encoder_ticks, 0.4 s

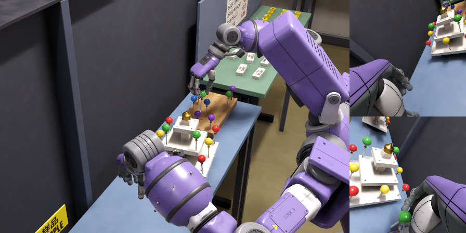R joints 146 59 -97 99 112 -64 -16, 544 -191 189, 0 -1 -100, 57 82 -1, 19, tips 15 29 124, 23 63 125, 6 62 125, -10 42 56. L joints 142 81 -83 98 109 -79 -20, 489 360 216, 0 0 -100, -77 64 0, 42, tips 15 -18 124, 24 -75 126, 6 -75 126, -10 -41 66. Torso joints 300. Camera 50 1063 980, 36 -75 -55, -90 -44 2
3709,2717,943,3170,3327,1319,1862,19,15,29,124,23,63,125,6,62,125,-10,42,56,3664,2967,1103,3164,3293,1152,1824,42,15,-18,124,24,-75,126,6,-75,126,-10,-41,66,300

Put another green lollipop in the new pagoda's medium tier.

3723,2537,941,3100,3305,1355,1979,4,16,37,122,23,59,124,6,58,123,-10,42,56,3664,2967,1102,3164,3293,1152,1824,42,15,-18,124,24,-76,126,6,-75,126,-10,-41,65,300
